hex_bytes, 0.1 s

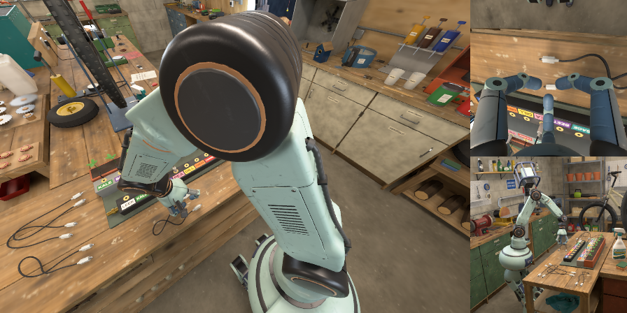R -180 565 244, 20 96 18, -96 22 -14, 25, tips 0 -20 133, 17 10 133, -18 10 133. Base. Camera 1509, 0 78 63, 100 0 0

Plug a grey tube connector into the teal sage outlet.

7D18477EA8737B66D0D33800800800800800800800800800800800800
